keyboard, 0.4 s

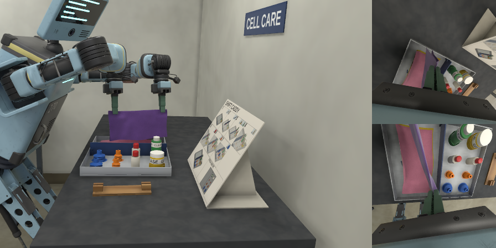R -282 279 1379, 7 98 -19, 40 -20 -90, 2. L -91 278 1465, 8 98 -18, 39 -20 -90, 2. Base. Camera 462, 1 22 97, 100 -5 0

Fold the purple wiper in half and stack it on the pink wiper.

R> a22 f6 s8 k2 e9 l1 L> a12 f5 s39 k2 e9 l1
